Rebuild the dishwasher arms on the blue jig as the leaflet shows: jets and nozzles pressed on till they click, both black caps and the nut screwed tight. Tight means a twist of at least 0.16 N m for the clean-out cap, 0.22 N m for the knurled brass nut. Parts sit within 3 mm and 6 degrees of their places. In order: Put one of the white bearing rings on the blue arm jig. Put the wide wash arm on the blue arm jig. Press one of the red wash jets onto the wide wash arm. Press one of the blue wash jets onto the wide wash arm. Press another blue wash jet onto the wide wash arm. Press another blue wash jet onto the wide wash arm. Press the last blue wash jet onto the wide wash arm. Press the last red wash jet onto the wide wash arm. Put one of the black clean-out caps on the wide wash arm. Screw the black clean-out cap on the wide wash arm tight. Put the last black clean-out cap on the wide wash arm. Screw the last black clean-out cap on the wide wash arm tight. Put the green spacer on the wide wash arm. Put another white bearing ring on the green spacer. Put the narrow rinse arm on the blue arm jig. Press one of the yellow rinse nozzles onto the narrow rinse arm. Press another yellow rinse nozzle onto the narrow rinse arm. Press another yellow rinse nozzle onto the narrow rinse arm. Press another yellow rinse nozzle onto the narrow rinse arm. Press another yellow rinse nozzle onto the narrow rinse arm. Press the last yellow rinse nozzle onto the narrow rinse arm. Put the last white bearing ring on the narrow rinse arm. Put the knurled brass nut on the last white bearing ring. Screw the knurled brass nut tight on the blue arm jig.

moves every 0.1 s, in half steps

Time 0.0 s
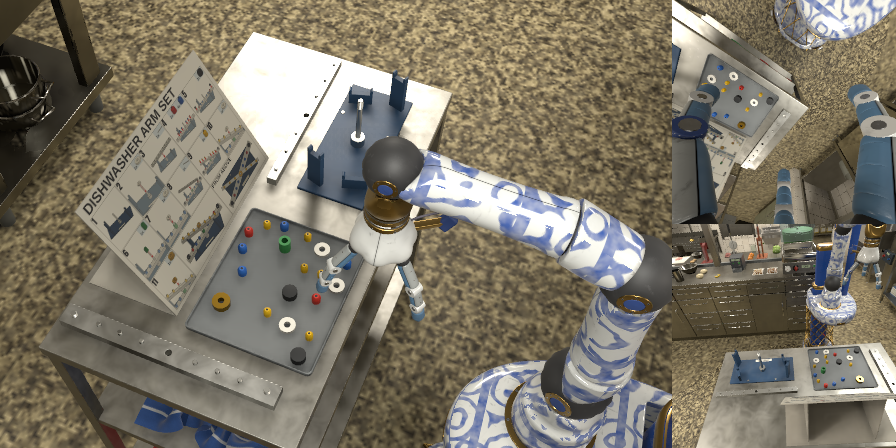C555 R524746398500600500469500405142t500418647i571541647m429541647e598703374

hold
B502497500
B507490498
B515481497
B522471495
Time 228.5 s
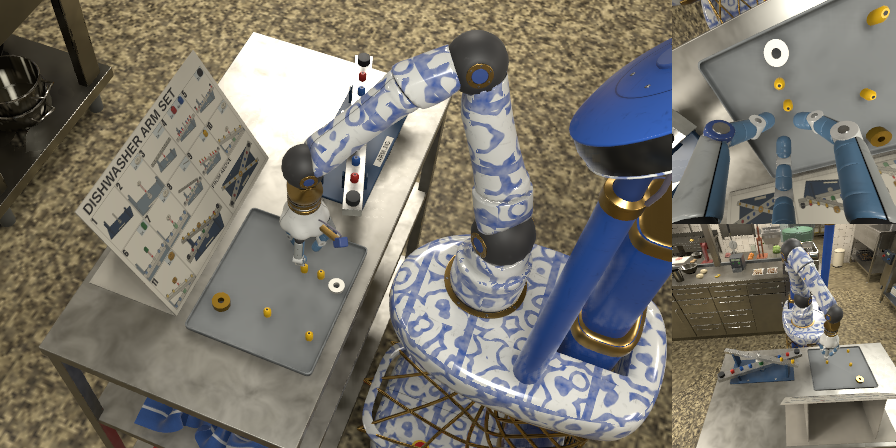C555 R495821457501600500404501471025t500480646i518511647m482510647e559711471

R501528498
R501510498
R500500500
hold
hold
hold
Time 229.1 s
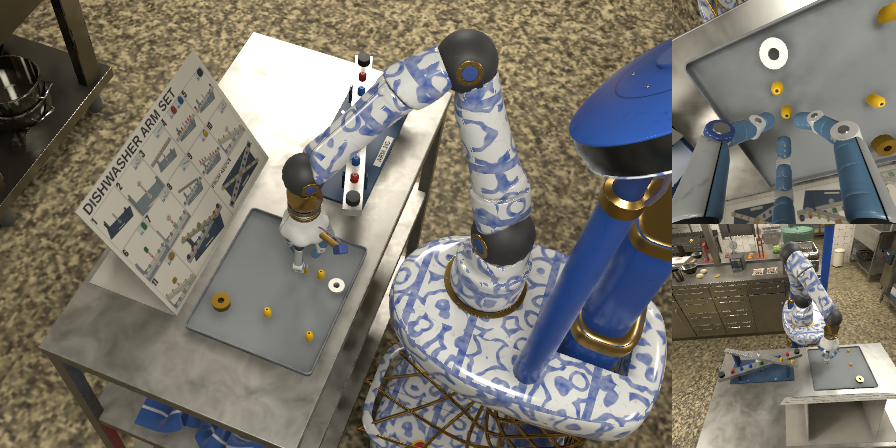C555 R495825456500600500404500471025t500480646i518511647m482510647e557712473

R499510497
R499522495
R499530495
R499530497t500502500i498498500m503499500
R500524500t500504500i496497500m504498500
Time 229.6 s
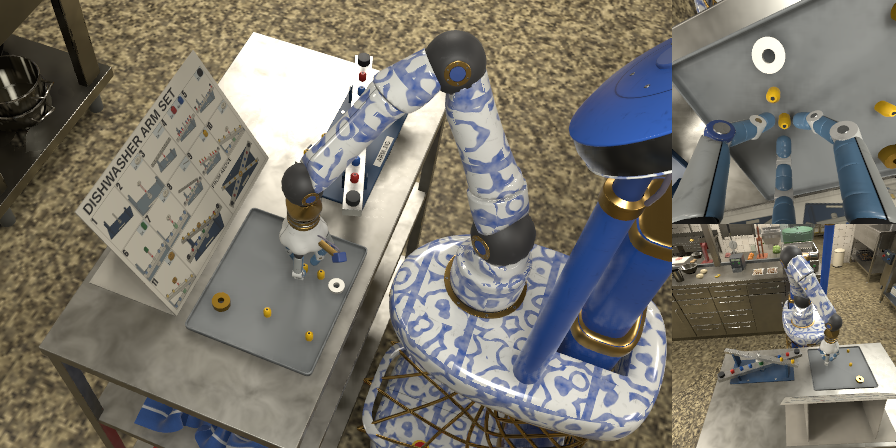C555 R495831455500600500404500471023t500481646i517510647m484510647e553714474

R500518500t500504500i496497500m505498500
R502510501t500504500i495497500m505497500
R500504500t500504500i495497500m505497500
Rt500504500i495497500m505497500
Rt500502499i496498498m504498498
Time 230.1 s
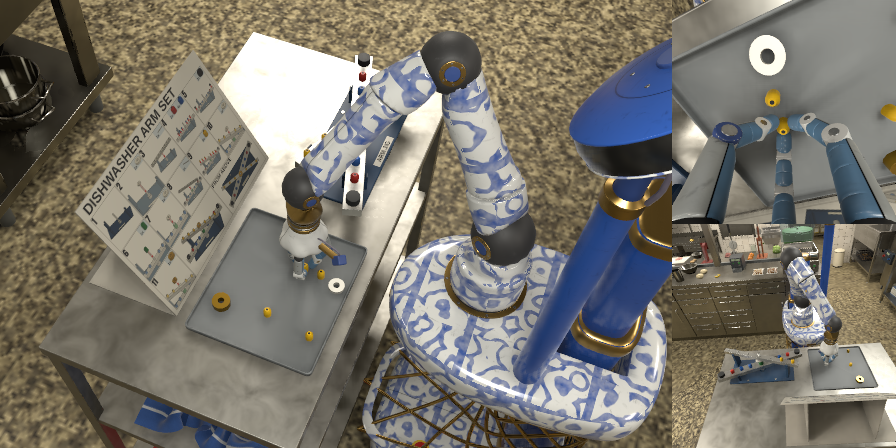C555 R495833456500600500404500471012t500485647i512506648m489507648e551715475

Rt500508496i489494493m511494493
Rt500514492i482490487m518490487
R502496501t500516491i480489486m520489486
R502480504t500515492i481489487m519489487
R506462510
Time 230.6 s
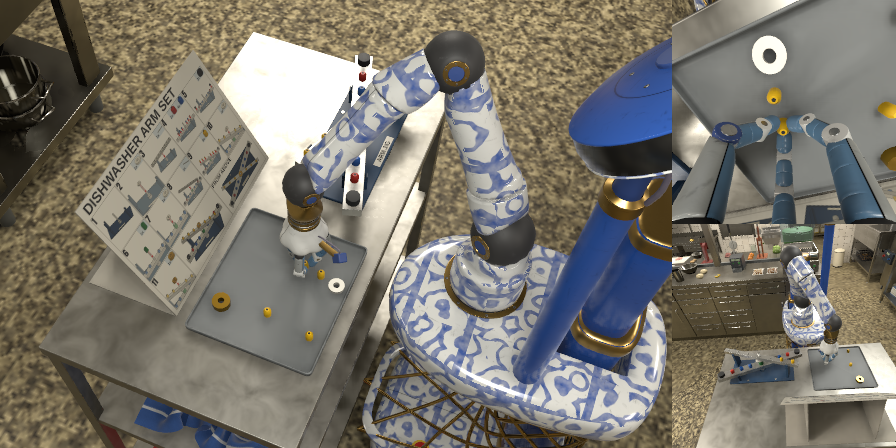C555 R495831456500600500404500471009t500486646i511506646m490506646e553715474

R516450528
R527446546
R538444566e571474481
R544446579e571476474
R546452587e563480467
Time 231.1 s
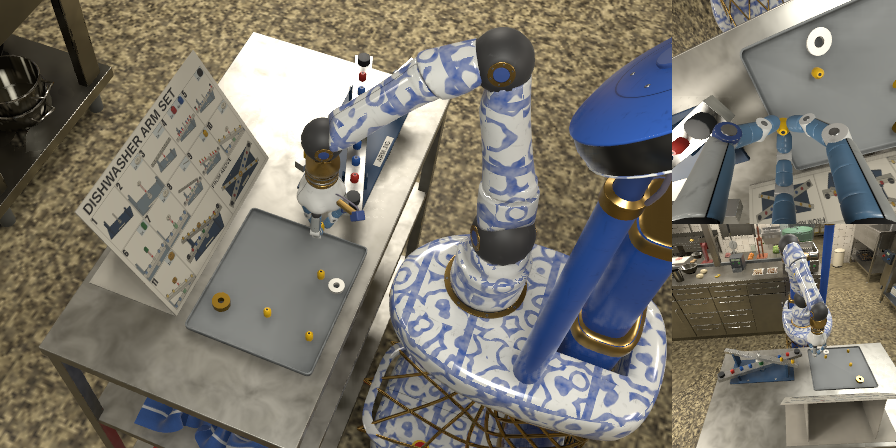C555 R504816471499600500404499471009t500486646i511506646m490506646e569708469

R544454591e548484466
R539454595e536490475
R533454598e527496493
R525454600e521502515
R519454602e519508534
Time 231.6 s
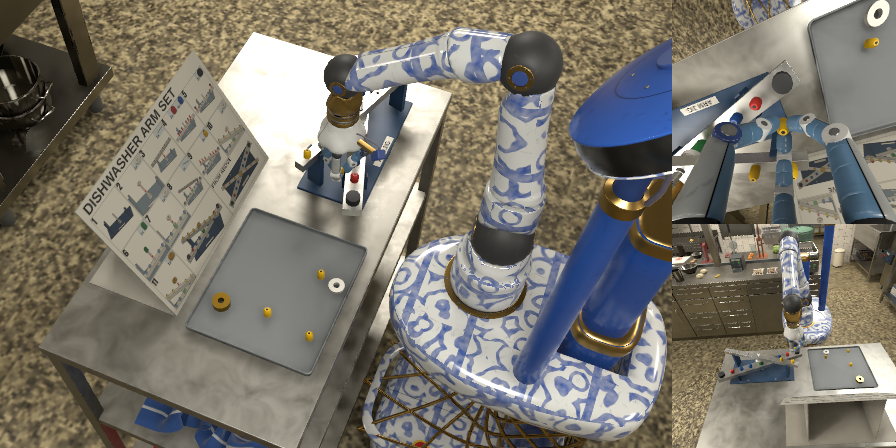C555 R513804496500600499404499471009t500486646i511506646m490506646e579706465

R509454603503500499500e516514551
R504456604m518488488
R500462602
R499470597
R499486573
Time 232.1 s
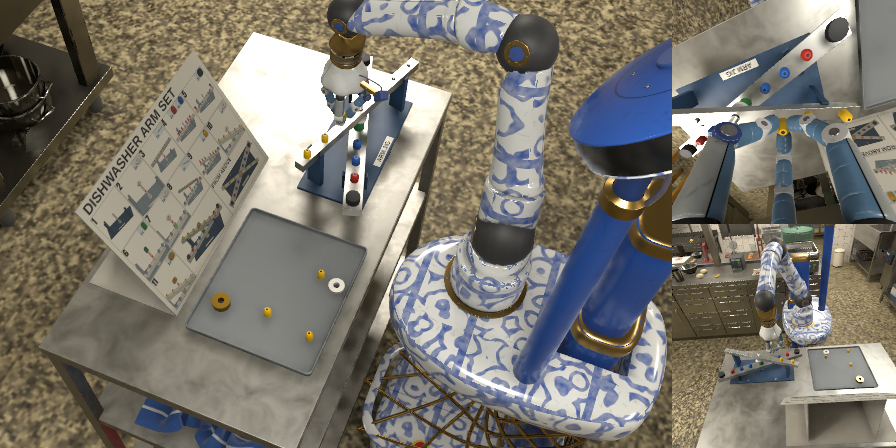C555 R514794522500600500404500471009t500486646i511506646m490506646e581711480

R499502546
R498506520
R499502506
hold
hold
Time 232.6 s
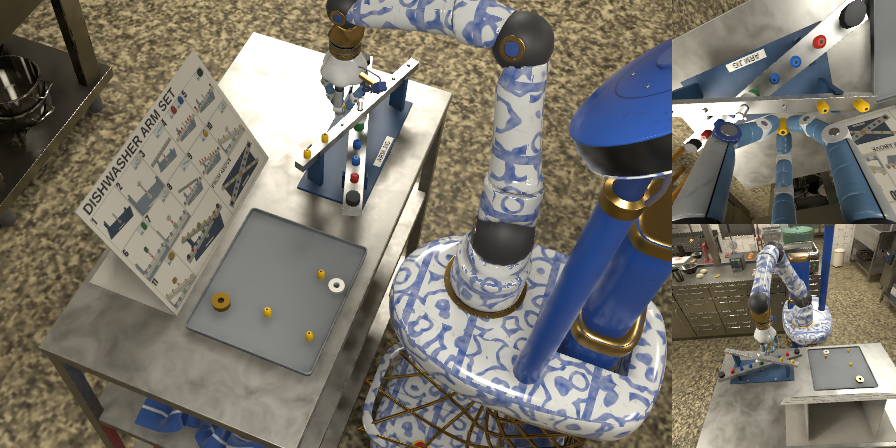C555 R514795526500600500404500471009t500486646i511506646m490506646e581713484

R502508497498500499500
R503518495497500498500
R502524497497500498500
R501526498
R500526500
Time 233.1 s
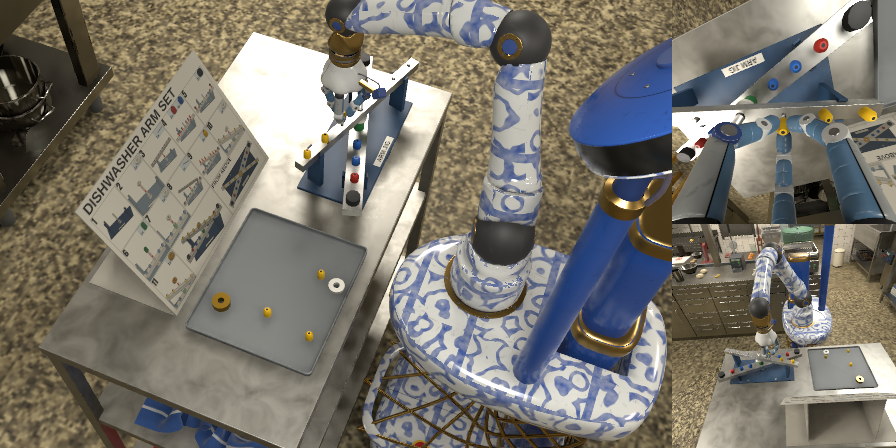C555 R514800525501600498404501471009t500486646i511506646m490506646e580715486

R500522500
R498516499
R500512500
R500512500t500515492i482489488m517488488
R500514500
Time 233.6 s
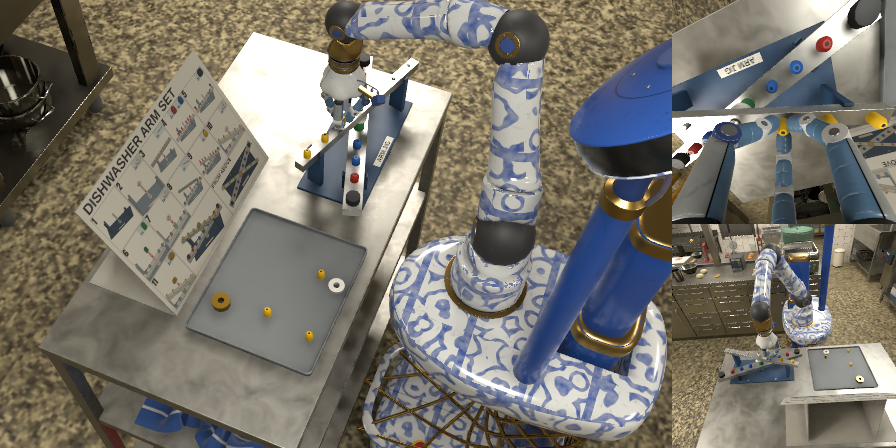C555 R514804525501600498404501471009t500486646i510506646m490506646e580715488

R500516500
R502516501
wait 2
R500506500t500511494i487492492m513491492
R500502500t500504499i495497498m505497498
R500500500t500499500i501500500m499500500
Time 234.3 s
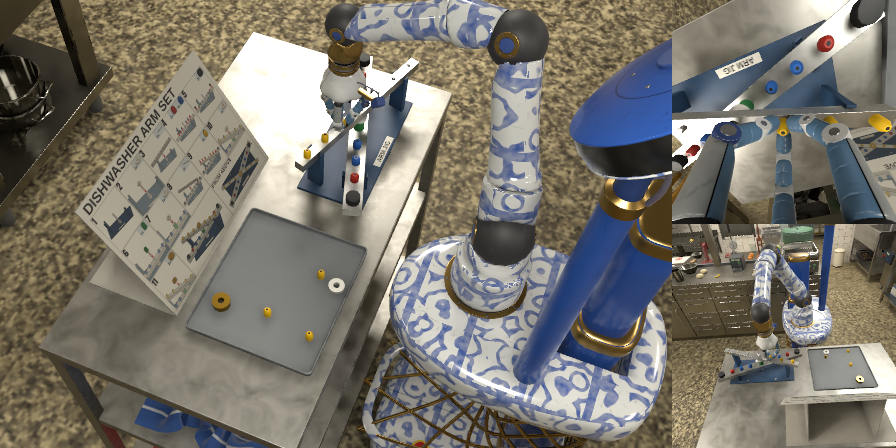C555 R514805525501600498404500471009t500486646i511506646m490506646e580716488

R500496500t500499500i501501500m499501500
R501482498t500499499i501501499m499501499e505498499
R500466496t500498499i501501499m499501499
R498460483t500496500i505503500m495503500
R495464469
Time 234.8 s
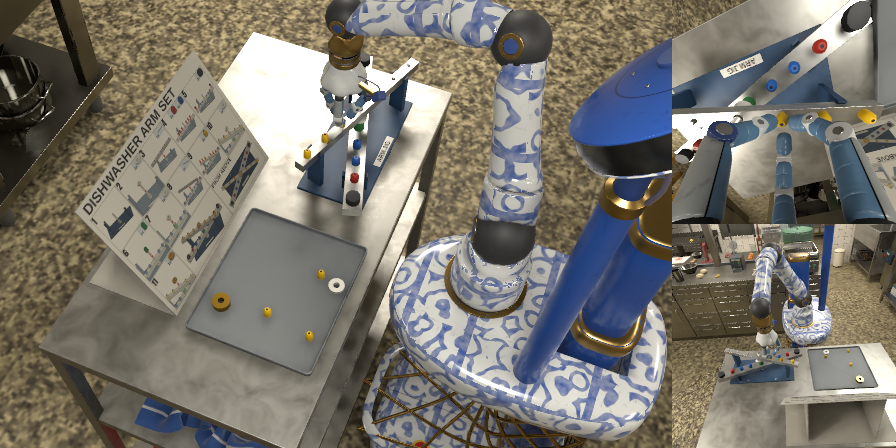C555 R514799524501600498404501471017t500482646i514508646m487508646e581714486

R493476452
R492490438
R488504417
R487516404m499500500
R485524399500500500500t500499500
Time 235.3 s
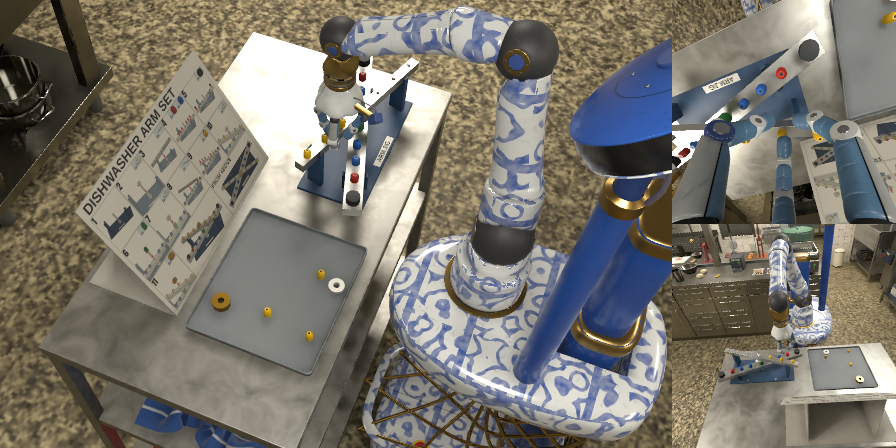C555 R511798506501600499404501471024t500480646i517510646m483510646e579708473

R486530397e490484450
R484534396e489488456
R486536397499500502500e487492462
R485538399
R485540399
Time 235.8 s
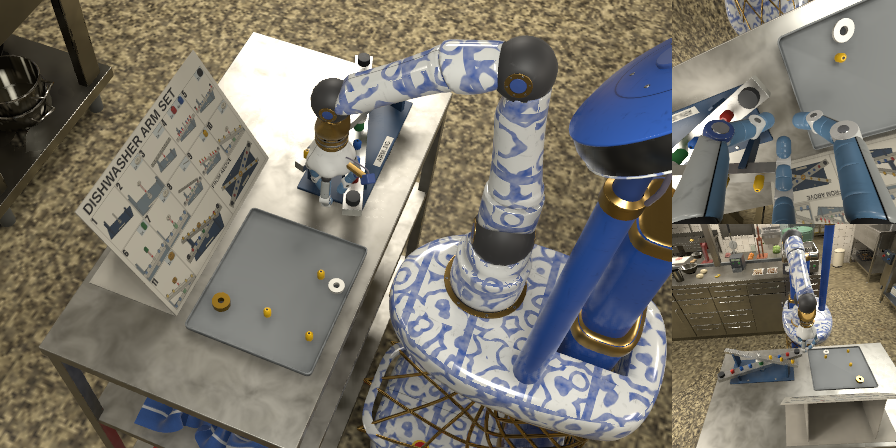C555 R508806481501600500404501471025t500479646i517510646m482510646e576705461

R485542399
R487546404499500502500
R487548419
R490550434
R493546457
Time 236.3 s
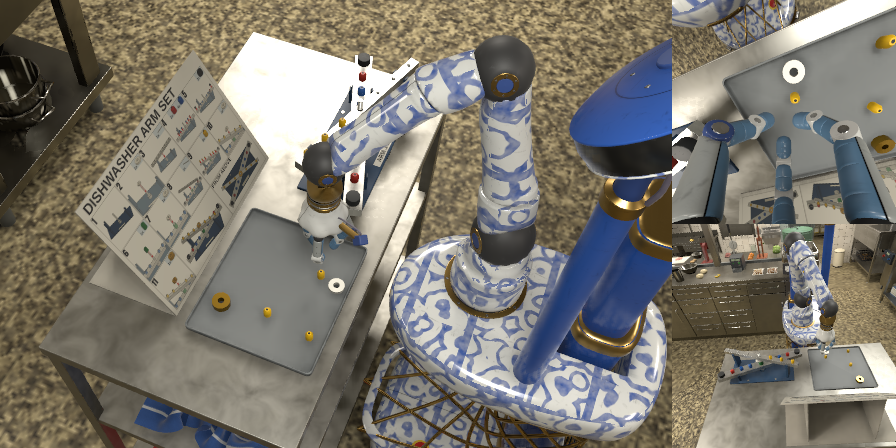C555 R504819455500600500404500471025t500479646i517510646m482510646e567707464

R497540477
R500524493
R501508498500498500500
hold
R500500500
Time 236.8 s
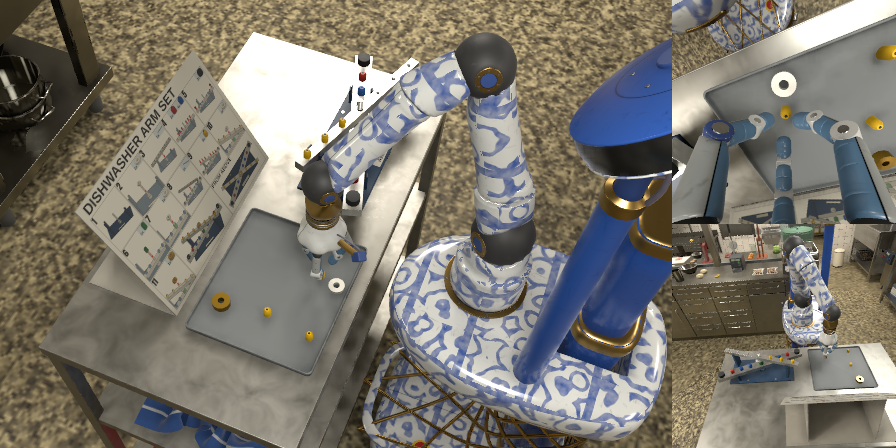C555 R503825452500600500405500470025t500479646i517510646m482510646e563709466

R499502502
R498510499
R499520497
R499528497
R499530497t500502500i498499500m502499500
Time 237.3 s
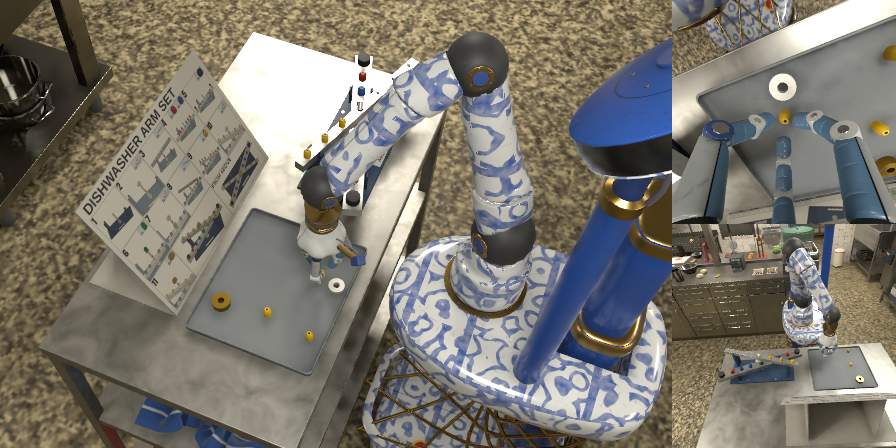C555 R503829452500600500405500470025t500479646i517510646m482510646e559710468

R501526498t500504500i496498500m504498500
R500520500
R500510500t500504500i496498500m504498500
R500504500t500504500i496498500m504498500
Rt500504500i496498500m504498500
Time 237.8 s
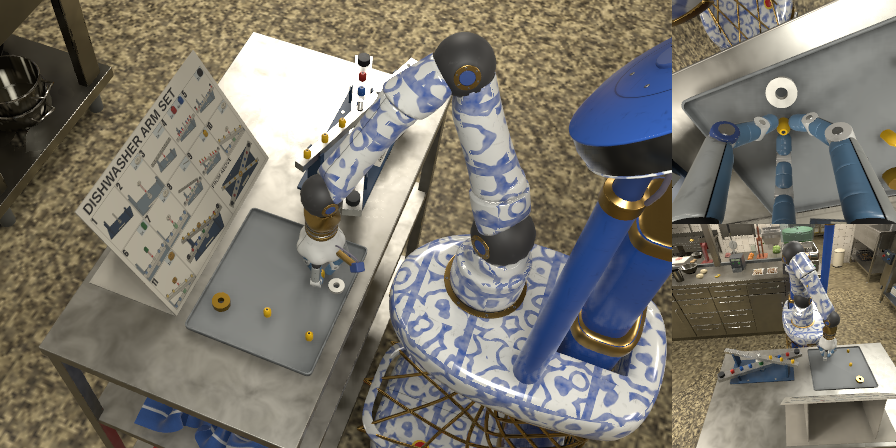C555 R503833452500600500405500470015t500484646i513507646m487508646e556712470

Rt500504500i498499500m504498500
Rt500503499i496497498m504497498
Rt500508496i488493493m512493493
R500496500t500513492i482490488m517490488
R502478501t500510494i486492491m513492491e517494498
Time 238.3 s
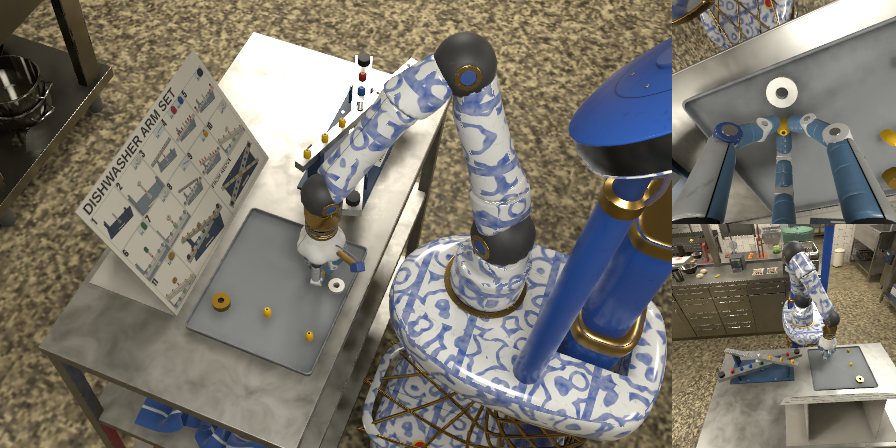C555 R503832452500600500405500470009t500487646i511506646m489506646e556712470

R502460504i487492492
R507448516t500510495i486492492m513492492
R512446528t500512494i485491491m515491491
R520446544t500514493i483490489m517490489
R530448559500500500500t500515492i482489488m518490488
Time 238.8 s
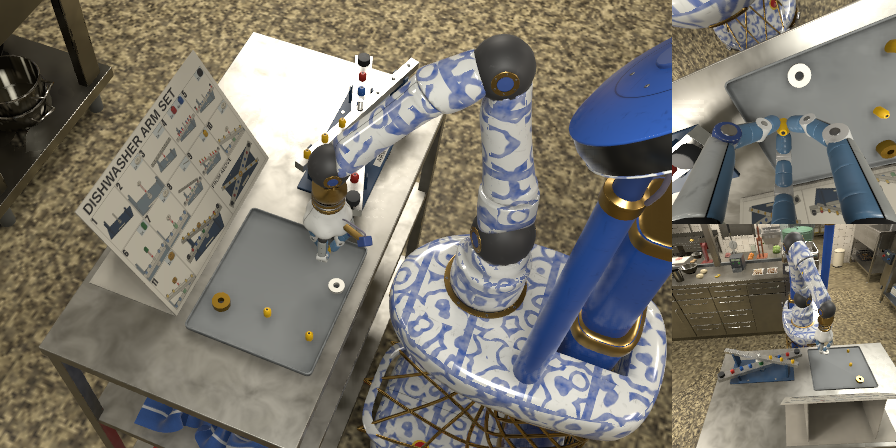C555 R507819459500600500405500470009t500487646i511506646m489506646e569706463

R539454572e547478400
R545462582e515486367
R546468587
R546468592
R547470597
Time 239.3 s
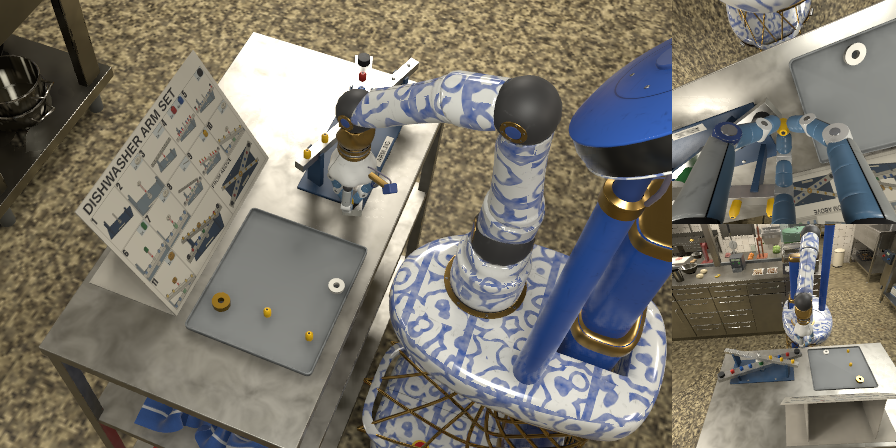C555 R518809481499600499405499470009t500487646i511506646m490506646e574703440

R545472598
R539472599
R534472604
R530474603
R525474603
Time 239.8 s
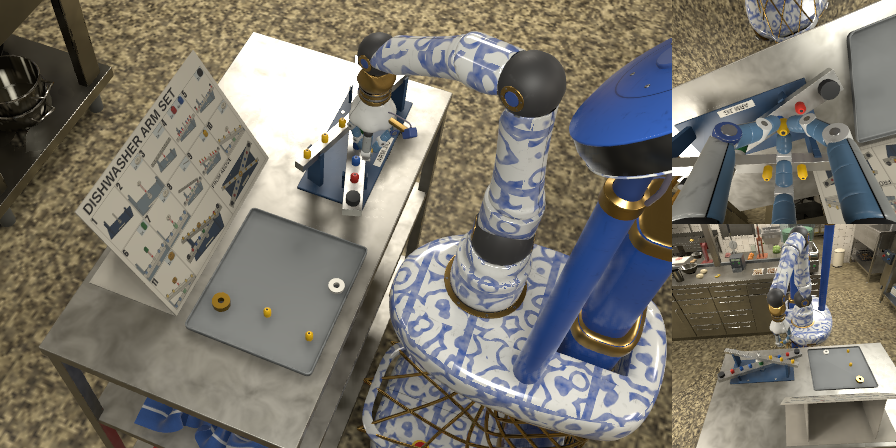C555 R528802507500600499405499470009t500487646i511506646m490506646e577704452

R522474605e528512583
R518474608e527518588
R514474608e525524589
R511476608
R509480607
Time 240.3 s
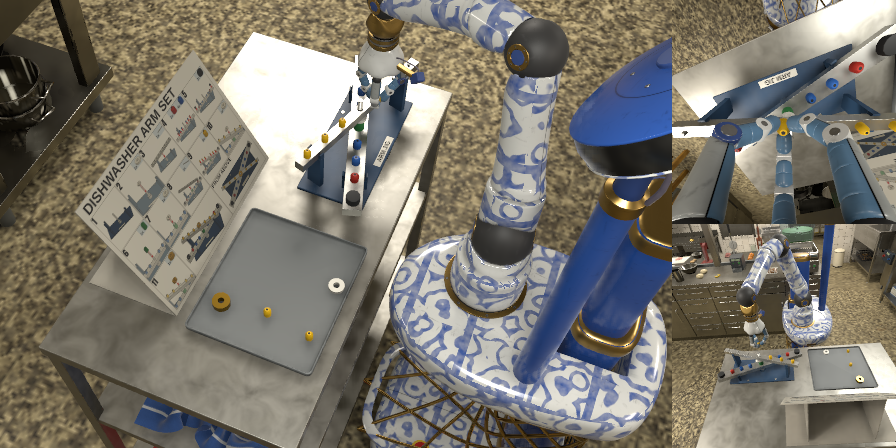C555 R532795535500600499405500470009t500487646i511506646m490506645e583709475

R510486598
R508498574
R503510546
R500510521
hold
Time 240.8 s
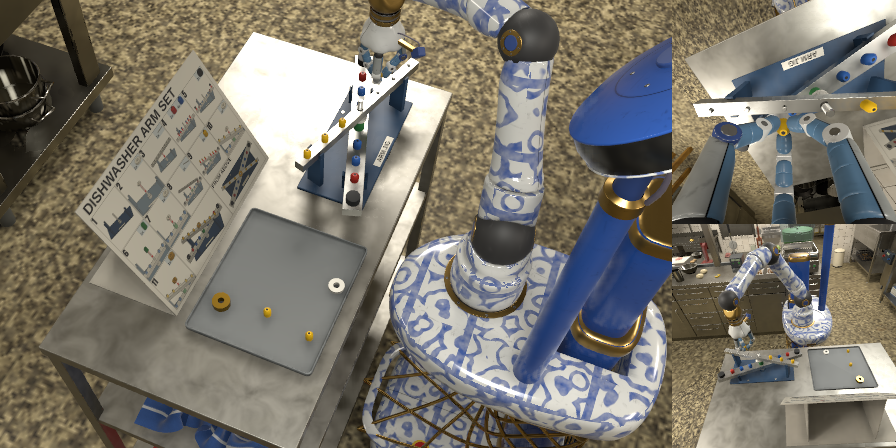C555 R534795549500600499405500470009t500487646i511506646m490506645e584715488

R499500502
Rm517489489
R500502500
R502508497498500499500
R501516494498500496500
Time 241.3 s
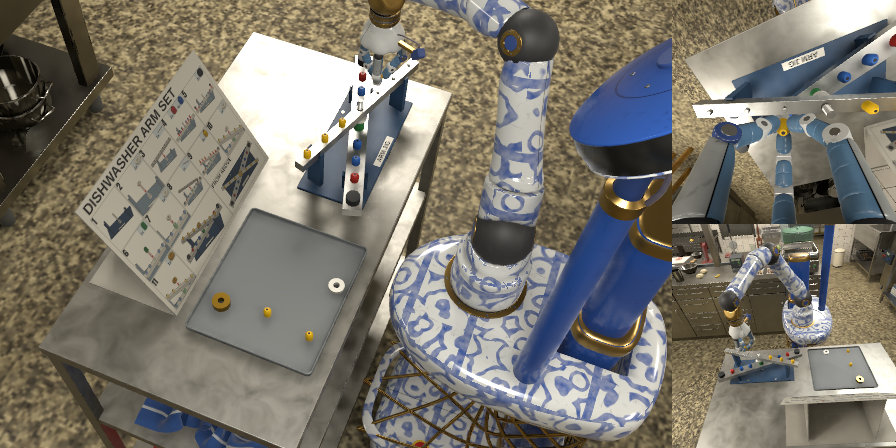C555 R534795549500600500404500470009t500487646i511506646m489506646e584715488

R500524496498500496500
R499526497
R500524500
R500522500
R500518500
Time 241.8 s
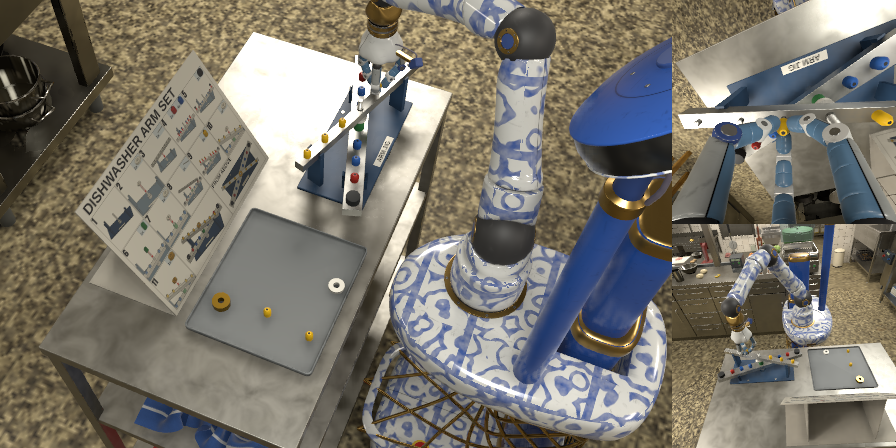C555 R534802548502600498405502470009t500487646i511506646m489506646e583717490

R500514500
R500512500
R500514500
R500516500
R500516500
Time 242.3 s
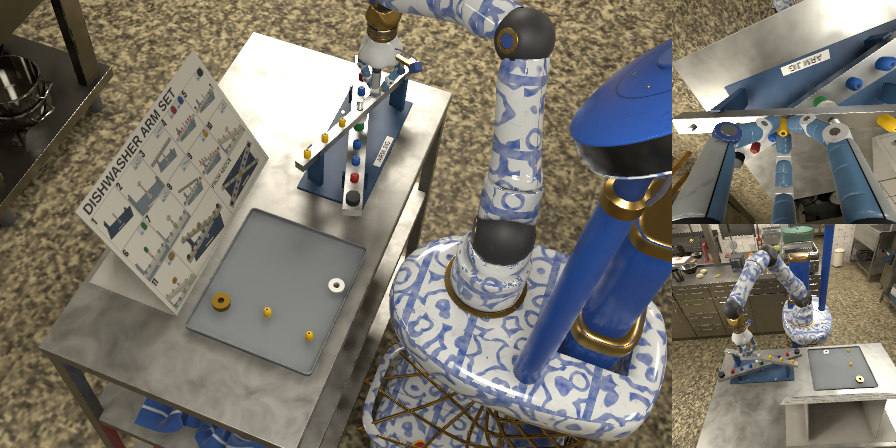C555 R534805548502600499404502470009t500487646i510506645m489506645e583717491

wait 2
R500506500t500511495i487491492m513492493
R500502500t500504499i495497498m505497498
Rt500499500i501500500m499500500
R500498500i501501500m499501500
R500482500t500498499i501501499m499501499
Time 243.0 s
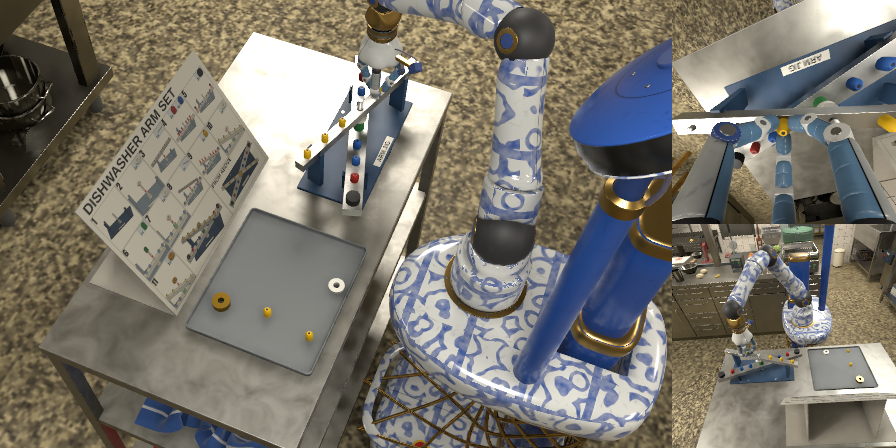C555 R534805548502600499404502470013t500485646i512507646m488507646e583717491

R499462495t500498500i502501500m498501500e505494491
R495456481t500496500i503502500m497501500
R491462467i504502500m496502500
R485472450i504502500m496502500
R481482433i503501501m497502501
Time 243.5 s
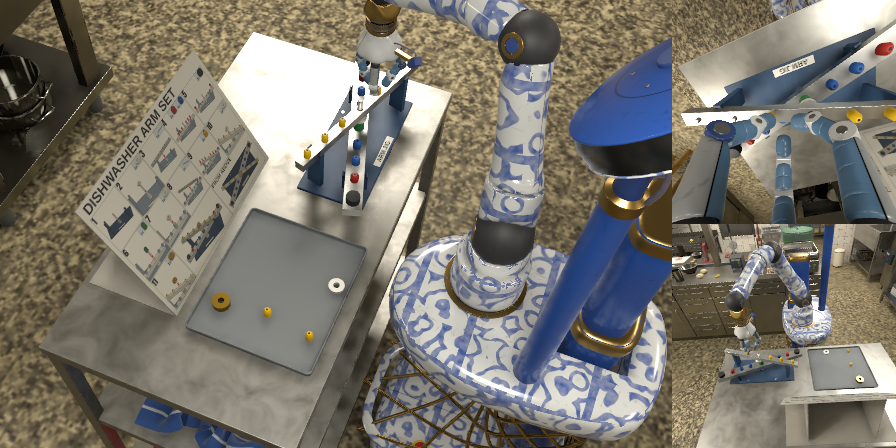C555 R532796543502600499404502470020t500481646i515509646m485508646e583713484

R476496419t500499501i502501501
R471506407
R469514398
R470520397
R468524396499500502500
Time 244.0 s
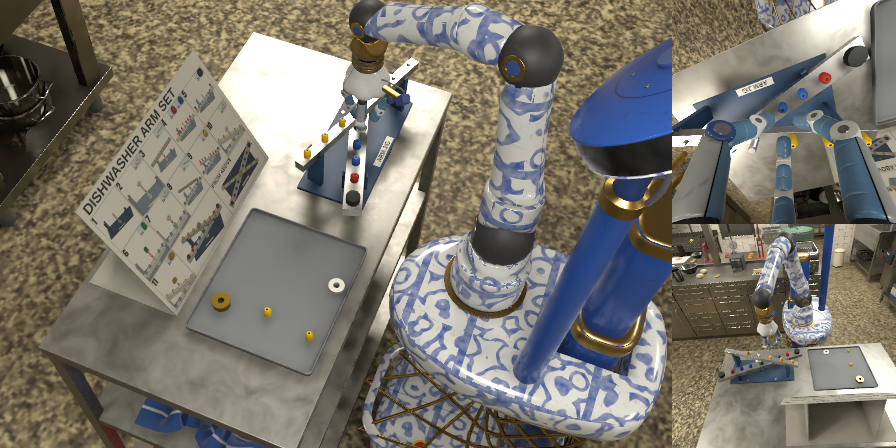C555 R524798517502600499404502470025t500480647i518510647m482510647e579706467

R467524395
R464524395
R461524401
R458526401
R455526402499500502500
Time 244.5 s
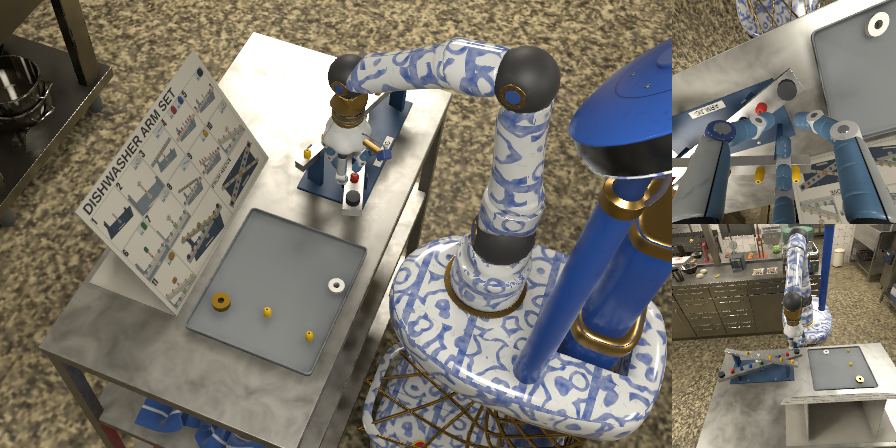C555 R514805490502600500404502471025t500480647i518510647m482510647e575704454

R452526400e490504513
R448526402
R444526405
R442526406
R441526407499500502500
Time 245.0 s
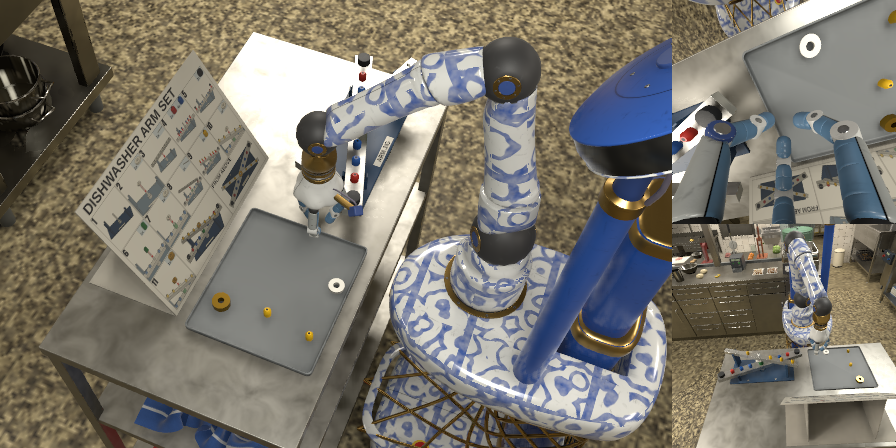C555 R501812465501600500404501471025t500480647i518510647m482510647e569706463

R440526409
R439526411
R439528411
R438532413
R442534417501500503500e417538495
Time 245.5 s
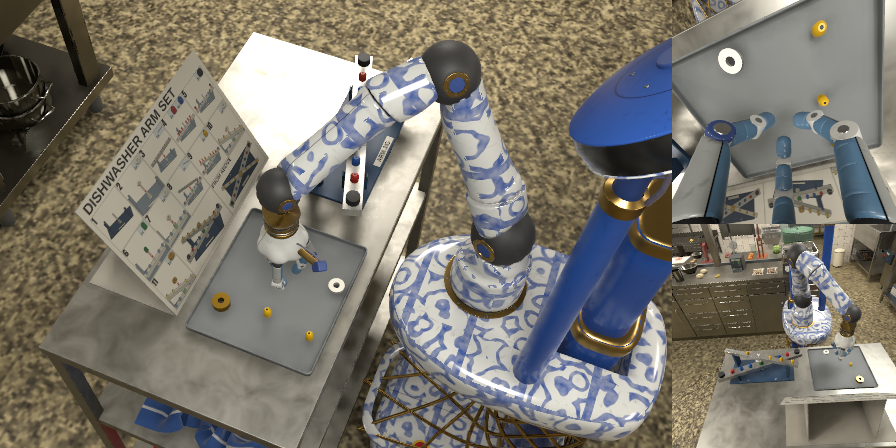C555 R486818443501600500404501471025t500480647i518510647m482510647e548714467

R456532437
R472530461
R487518483
hold
hold
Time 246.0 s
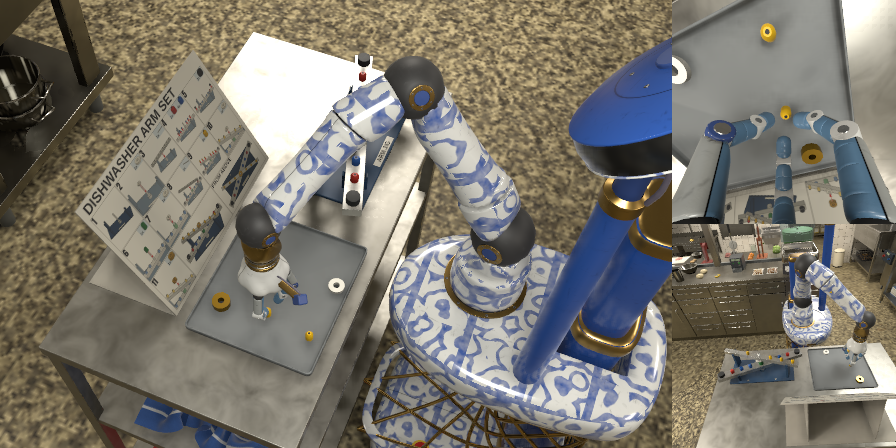C555 R478825431500600501404501471025t500480647i518510647m482510647e537720465

hold
R498510499
R499522497
R499530497
R499528497t500504500i498499500m503499500
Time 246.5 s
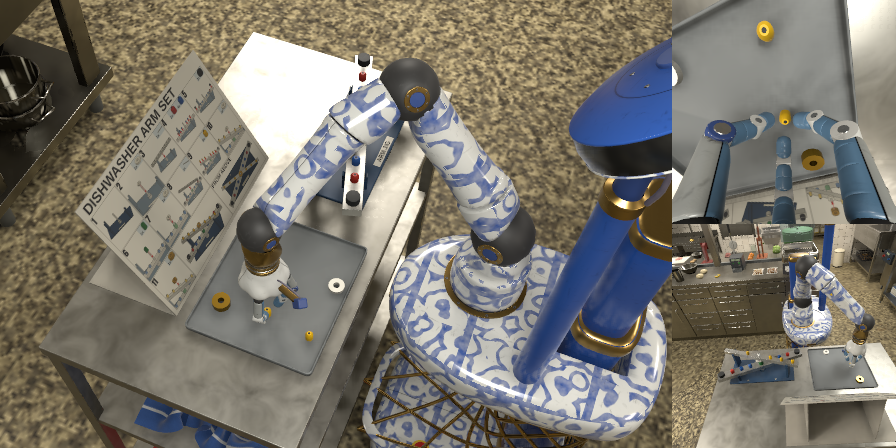C555 R477829431500600500404500471025t500480647i518510647m482510647e535721465

R500524500t500506500i496498500m505498500
R502520501t500506500i496498500m505497500
Rt500506500i496498500m505497500
Rt500506500i496498500m505497500
R500500500t500504500i495497500m505497500
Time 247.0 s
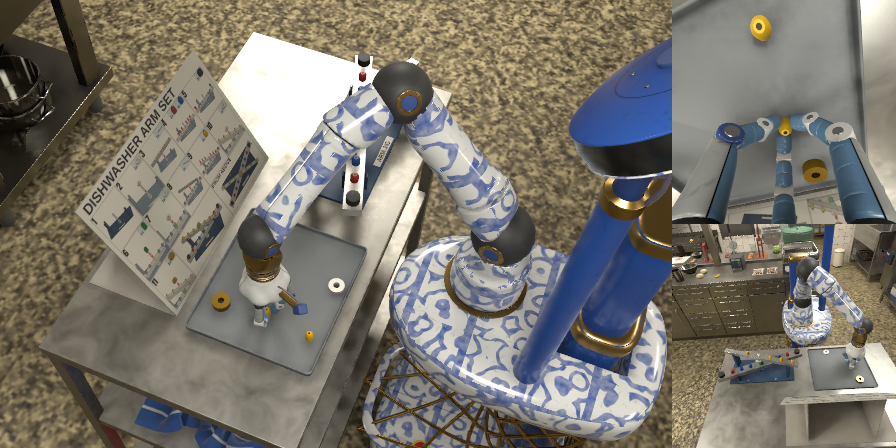C555 R477833431500600500404500471013t500488647i514508647m488507647e533723465

Rt500504497i495497497m506497497
Rt500510494i487492492m513492491
Rt500516491i481489487m519489486
R500496500t500516491i480489487m520489486
R502478501m519489487
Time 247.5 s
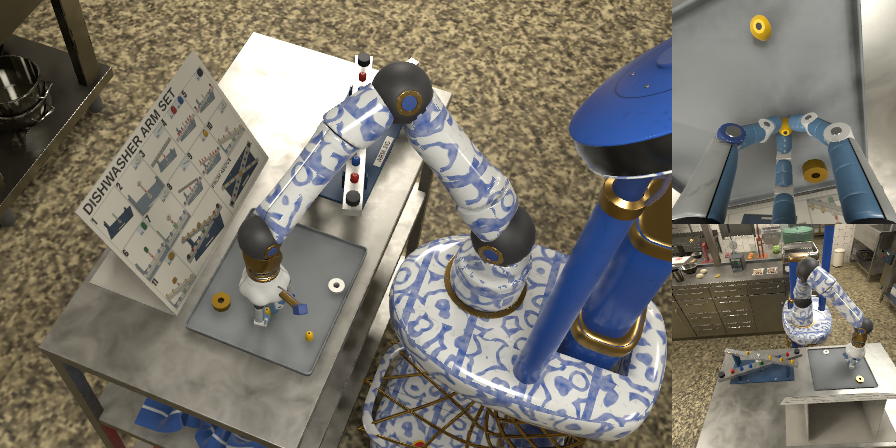C555 R477833431500600500404500471009t500489646i512507646m490506646e533723465

R504458505
R511448516
R520448530
R529452545
R537456556e566470513
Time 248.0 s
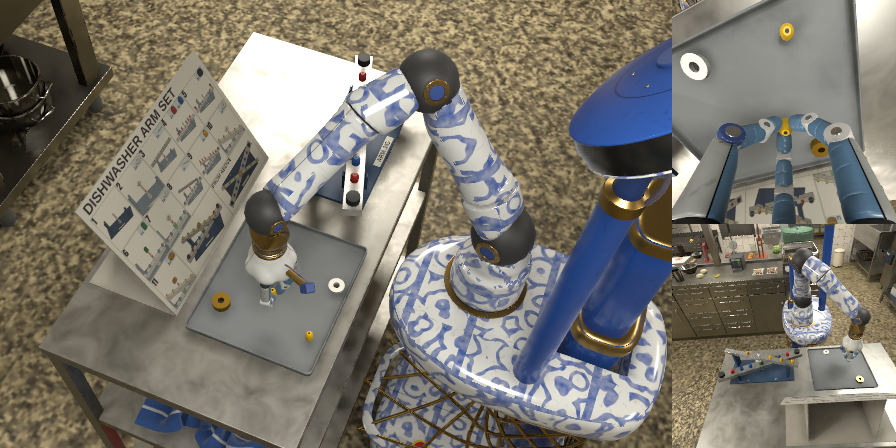C555 R481821437499600500404500471009t500489646i512507646m490506646e544716466

R547462569
R555466581
R561470589
R562474592
R563478595
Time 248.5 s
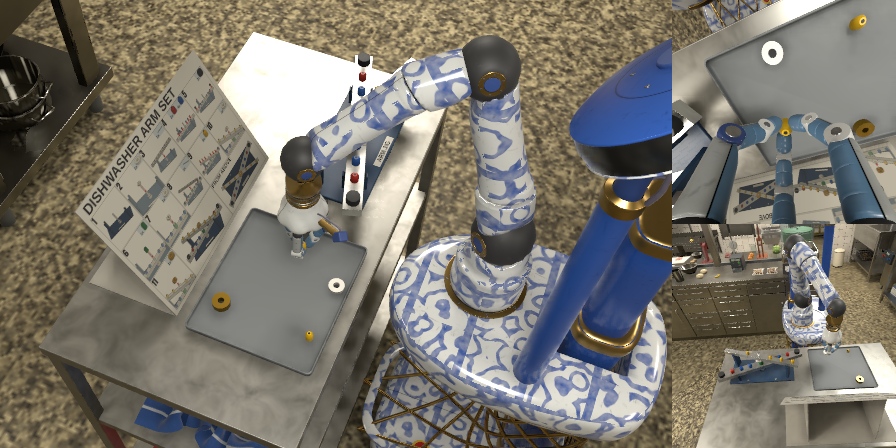C555 R496812458499600500404499471009t500489646i512507646m490506646e566707463

R563478595500500500500
R562478596
R560478595
R556478598
R555480600
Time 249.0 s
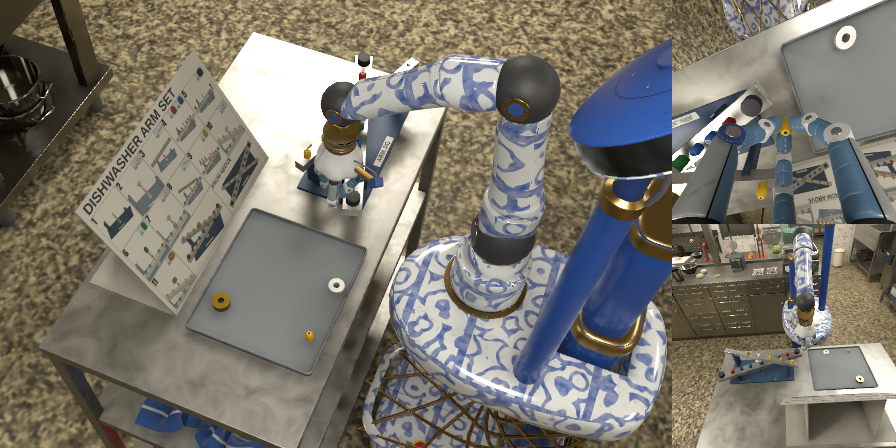C555 R512806482499600500404499471009t500489646i512507646m490506646e575704449

R554480601
R550478601
R546478603
R542480606e521506563
R541480605i480488487m519490488e526510571
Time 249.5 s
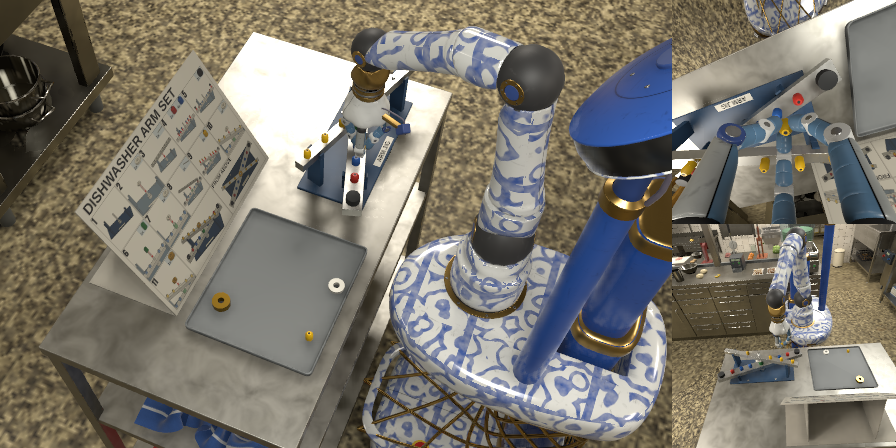C555 R525801509499600499404499470009t500489646i512507646m490506646e578704458

R539480608
R539480608
R537482607
R536482609
R534484608
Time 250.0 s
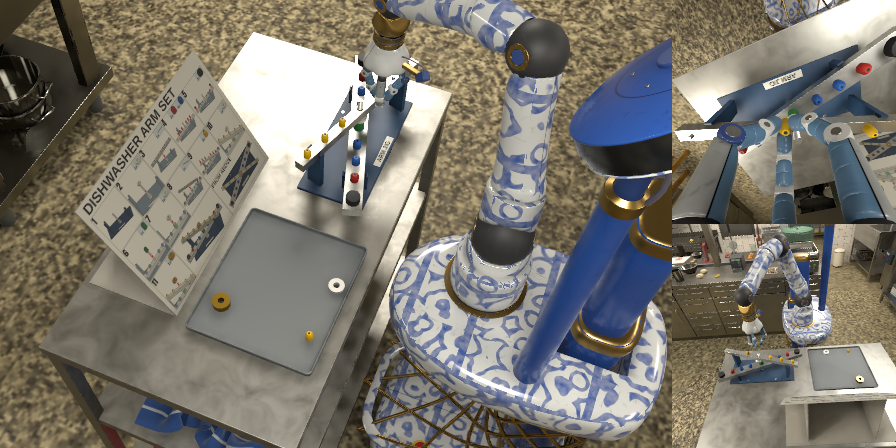C555 R535796534499600499404499471009t500489646i512507646m490506646e584710477

R534488608
R532492600e512540570
R524502574e510534554
R513510545
R504510521
